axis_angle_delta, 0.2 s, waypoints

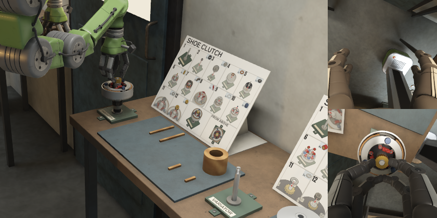R 492 62 145, -2 0 -100, -94 -34 2, 20, tips 18 -18 145, 18 17 146, -18 5 141, -18 -4 141. L 442 439 168, 0 0 -100, 34 -94 0, 126, tips 18 74 147, 18 -74 147, -18 -74 147, -18 74 147. Base. Camera -273 -1279 762, 54 72 -43, 82 -57 5

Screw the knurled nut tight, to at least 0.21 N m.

right position: 0.7 -0.1 0.1; rotation: -0.01 -0.01 -1.00 19.5; gripper: 0.5; thumb: 0.0 4.1 -2.8; index: 0.0 -5.4 -4.5; middle: 0.0 -4.0 -3.5; ring: 0.0 4.0 -3.5
left position: 0.0 0.0 0.0
base: 0.0 0.0 0.0
